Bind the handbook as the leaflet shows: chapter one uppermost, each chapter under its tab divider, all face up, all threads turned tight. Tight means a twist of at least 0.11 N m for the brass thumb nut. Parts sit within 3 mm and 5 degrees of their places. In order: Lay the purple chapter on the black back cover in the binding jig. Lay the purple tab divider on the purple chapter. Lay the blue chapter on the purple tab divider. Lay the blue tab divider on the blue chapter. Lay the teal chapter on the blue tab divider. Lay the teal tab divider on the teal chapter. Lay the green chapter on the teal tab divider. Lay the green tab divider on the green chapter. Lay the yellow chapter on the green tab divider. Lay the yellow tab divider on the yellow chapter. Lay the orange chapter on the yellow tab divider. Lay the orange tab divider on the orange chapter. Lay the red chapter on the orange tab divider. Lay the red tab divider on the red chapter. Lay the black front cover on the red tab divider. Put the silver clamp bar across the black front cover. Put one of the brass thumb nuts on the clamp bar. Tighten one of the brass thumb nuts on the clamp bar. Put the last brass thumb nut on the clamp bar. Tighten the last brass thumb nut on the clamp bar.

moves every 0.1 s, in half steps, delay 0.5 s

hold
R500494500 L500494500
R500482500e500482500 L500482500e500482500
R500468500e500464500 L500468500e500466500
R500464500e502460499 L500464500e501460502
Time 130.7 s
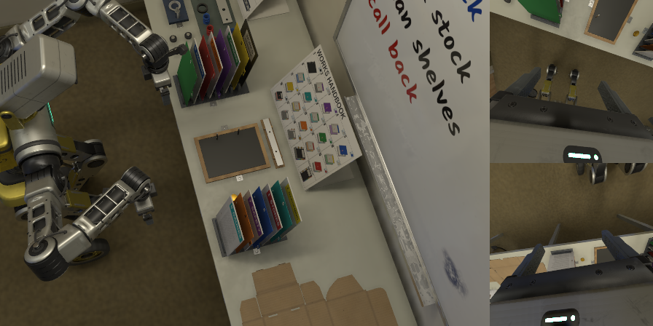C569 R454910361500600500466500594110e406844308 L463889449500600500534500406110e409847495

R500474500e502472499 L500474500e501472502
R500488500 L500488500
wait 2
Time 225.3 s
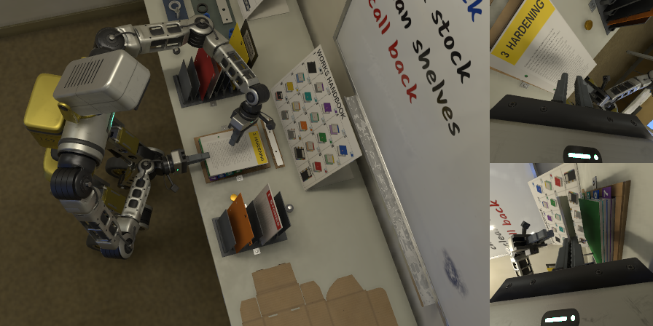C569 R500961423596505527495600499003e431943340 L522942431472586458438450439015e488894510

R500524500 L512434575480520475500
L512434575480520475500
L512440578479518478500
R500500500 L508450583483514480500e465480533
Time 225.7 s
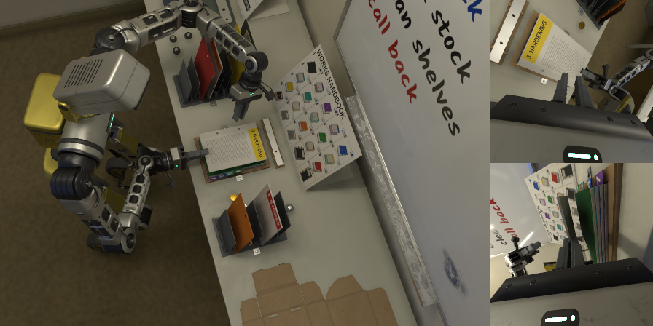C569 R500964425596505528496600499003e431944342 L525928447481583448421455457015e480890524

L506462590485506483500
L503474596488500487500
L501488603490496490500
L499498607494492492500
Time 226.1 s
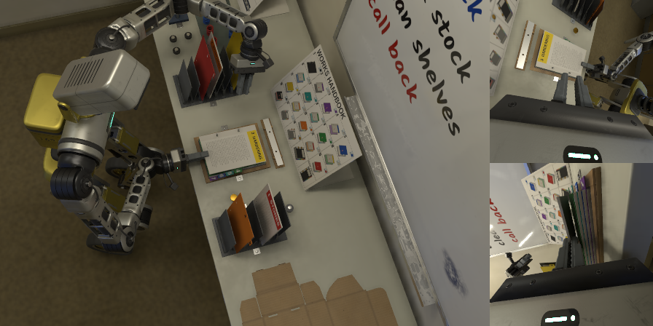C569 R500968425596505528496600499003e431945343 L527914463488577438409466476015e472887532

L497502608495488494500
L495502610496488495500
L492506605496490495500
L488512595498492497500
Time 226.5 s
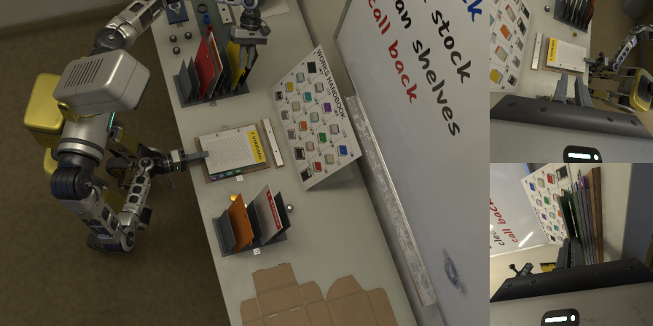C569 R500968425596505528495600499003e431945343 L528906483494571430405475482015e463884539

L486514577
L488512548
L492510526500500500500
hold
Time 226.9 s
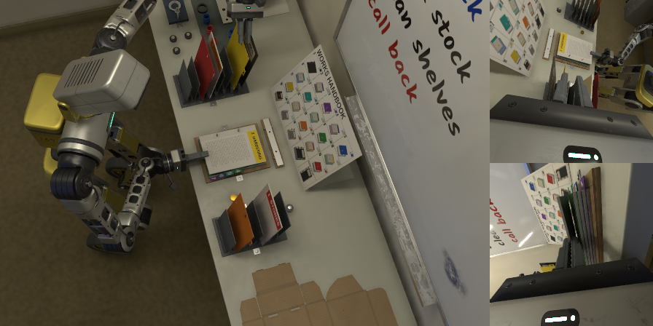C569 R500968425596505528495600499003e431945343 L528906506503569427405479476015e454883544

hold
hold
hold
hold
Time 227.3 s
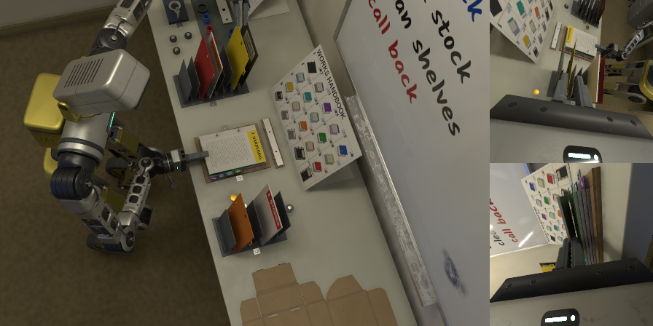C569 R500968425596505528495600499003e431945343 L525909520506568427406479474015e452883545

L496522498
L493542493
L491552494
L491548494
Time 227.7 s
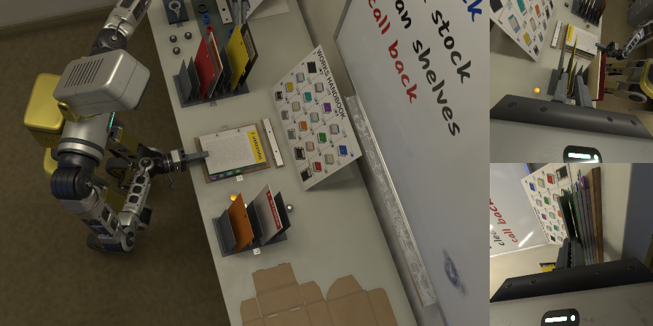C569 R500968425596505527495600499003e431945343 L525909521506568427406480473015e452883545

L493530497
L497510500
hold
R500500500499500498510 L500500500500500500485
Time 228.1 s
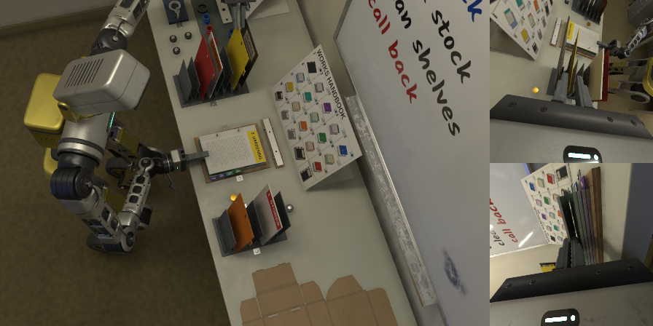C569 R500968425596505528495600499003e431945343 L523917520506568427406479474015e450883546

R500500500499500498508
hold
hold
R498500497 L502496499
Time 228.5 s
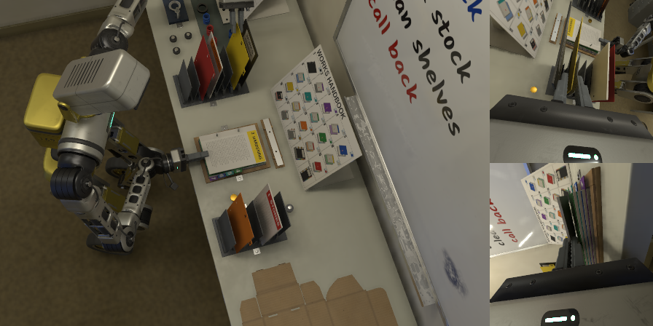C569 R500968425596505528495600499003e431945343 L523920520506568427406480473015e448883546

R485498483 L509472489
R474496472502500499500 L520448473
R476488473506500491500 L526450444e524494492
R485476486510498483503 L530468419
R496466498513496473500 L531480403
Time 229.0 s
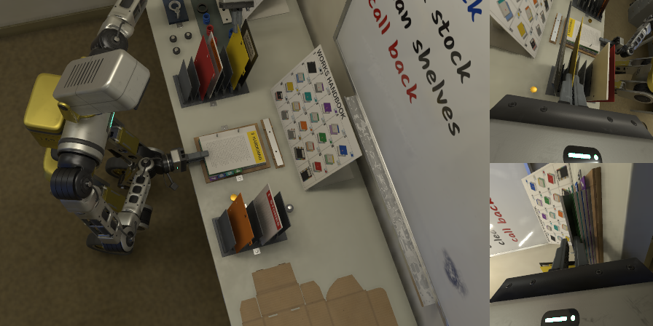C569 R500968425596504528496600498011e431945342 L523920520506568427406479473001e449883546

R504458505517496468500 L531488396
R504456509517496465500 L529488393
R500456507517496465504 L522488395500498503500
R494458505517496465500 L506486396498496511500
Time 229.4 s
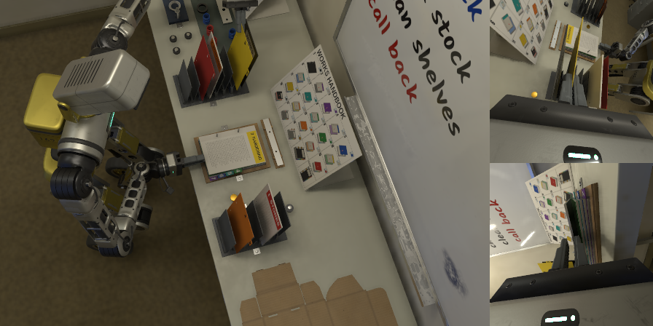C569 R496966420596500528500600501011e428944338 L527912511506568427406479474001e453883544

R488458501517496465500e521500519 L488484398496492518500
R484460499517496465500 L467480400494490526500e521496488
R482462496518496467504 L454480402496488532500e519492489
R478468494518496467500 L447480403496488535500
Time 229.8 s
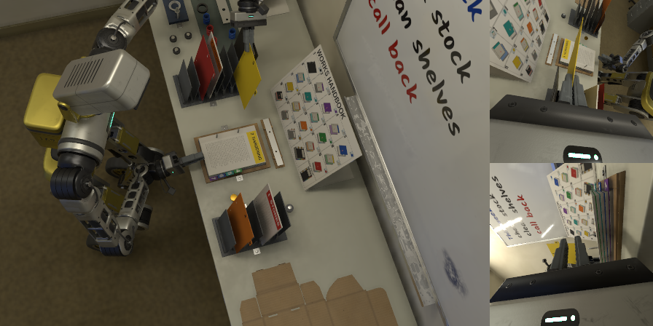C569 R496958421592474529523597513019e431944341 L533909489506568427406479473001e461885540

R474470492517496465500 L446478401494486536500
R474474492517498468500 L447478403494486536500
R475478493514498472500 L449480409495488534500
R485486496508498484500 L467486440495492524500
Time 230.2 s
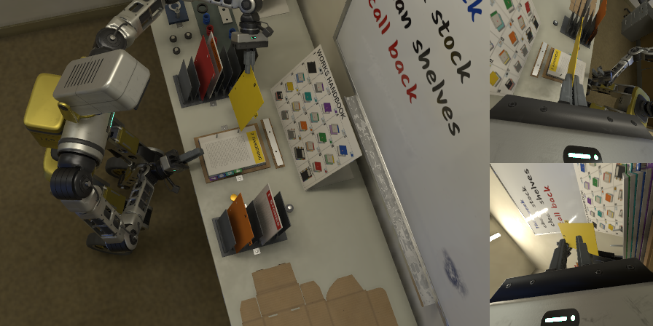C569 R493949421581448527546585526023e434944344 L529905467499567426412464469001e466885537

L485494476
L498498497
hold
hold
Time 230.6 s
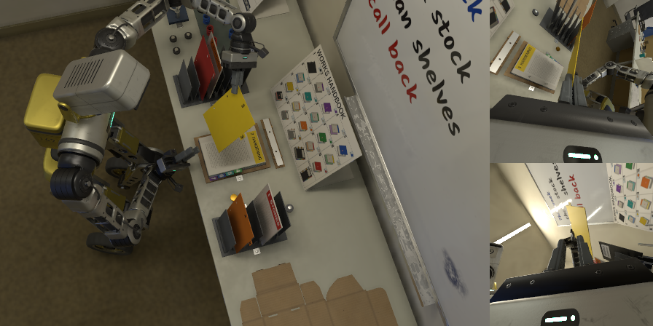C569 R488943419566428521563568537022e436945349 L518901446490563423428442462001e471886533

L500500500
R503498500500500500497
R515484504
R529466509502500499493
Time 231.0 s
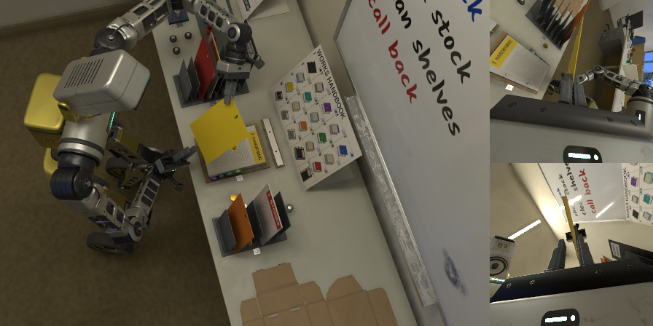C569 R487942419562424520566564539022e436945349 L515900441487561422433436461001e472886532

R533458511
R531460509500500500500
R519476506
R507492503
hold
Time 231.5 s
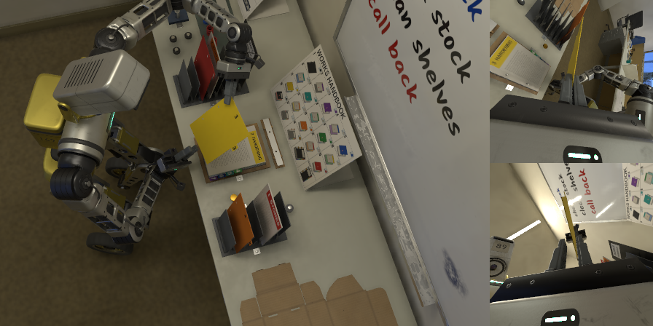C569 R490938420562424519566564539014e438944349 L515900441488561422433436461001e472886532

R500500500500500500486
hold
hold
hold
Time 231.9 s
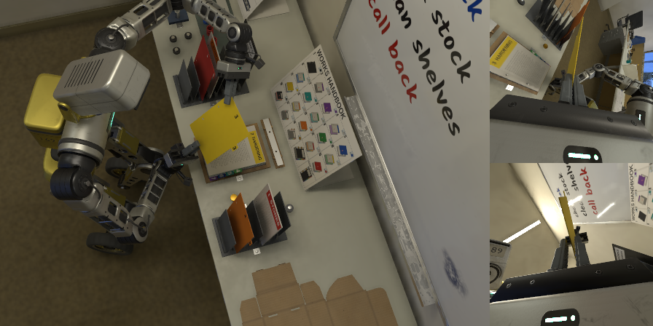C569 R494933421562424519566564539014e441943349 L515900441488561422433436461001e472886532

L500500500500500500514
hold
hold
hold
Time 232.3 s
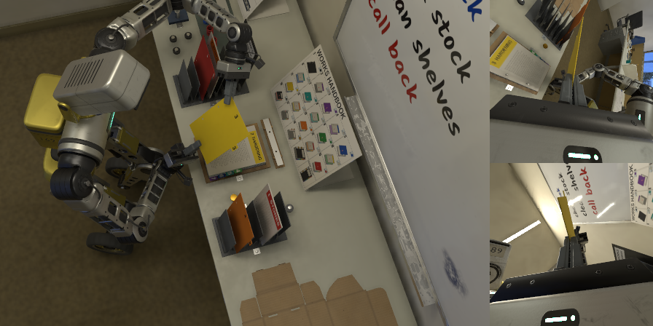C569 R494933421562424519566564539000e441943349 L515900441487561422433436461001e472886532

L502494506
L512468533
R502502499498500501500 L521446556501500502500
R506514501492502513500 L515464544504500502500
R510528500488504524500 L505500511508500504500e506490495
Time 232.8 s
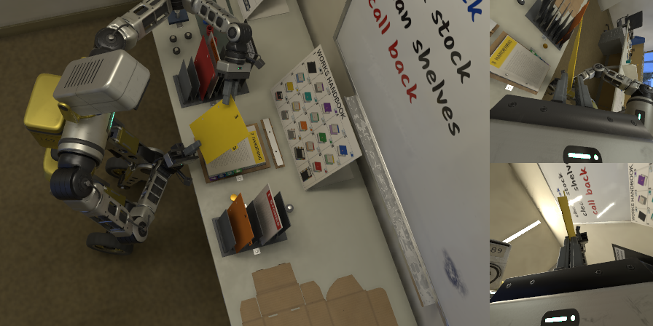C569 R494933422562424519566564539000e441943349 L515900441487561422433436461015e472886532

R510536497485504531500 L503546480515502507500e517498485
R513538498483504535500 L504578465521502509500
R513540498483504535500 L505598456525502511500
R510540497483504535500 L506602454525500511500
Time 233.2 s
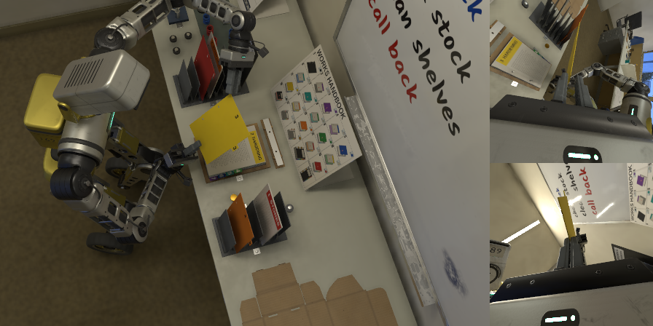C569 R494934422565427521564568537000e440943348 L518892449487561422434436461015e471884533

R510540497483504535500 L505602452525500511500
R510540497482504533500e490496480 L504602455527500510500
R510542497482504533500 L504602455527502510500
R510540497483504535500 L504602455525502511500e538520433
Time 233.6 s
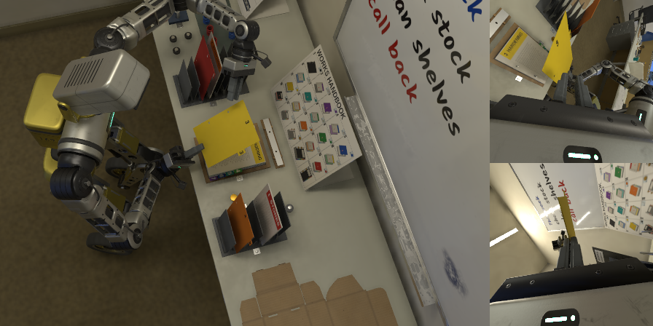C569 R497942421581448526546585526000e436943343 L519906443482571432437438453015e477885528

R509540496483504535500 L504602455525502511500e536520427
R506540495483504532500 L505594459526500508500
R505534496487502527500 L503562473517500507500
R503522498490502520500 L502526489
